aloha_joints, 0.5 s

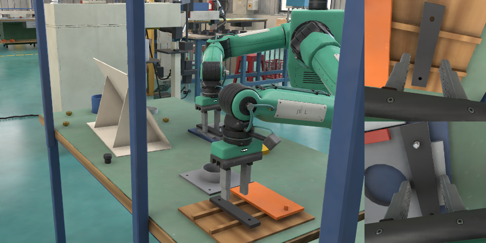R joints 80 -16 -97 82 -99 84 -38, 402 248 815, -1 0 -100, 68 73 -1, 42. L joints -47 60 65 83 68 -100 -77, 237 828 850, 0 0 -100, 69 72 1, 42. Torso joints 574. Base. Camera 139 1688 1262, 24 -93 -28, -97 -25 1
[-0.828, 1.049, 1.130, 1.457, 1.194, -1.739, -1.349, 0.39, 1.390, -0.275, -1.694, 1.439, -1.723, 1.469, -0.660, 0.38, 0.574, 0.000, 0.000, 0.000]

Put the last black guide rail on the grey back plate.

[-0.803, 1.022, 1.045, 1.439, 1.175, -1.658, -1.349, 0.39, 1.390, -0.276, -1.694, 1.437, -1.723, 1.469, -0.660, 0.38, 0.574, 0.000, 0.000, 0.000]
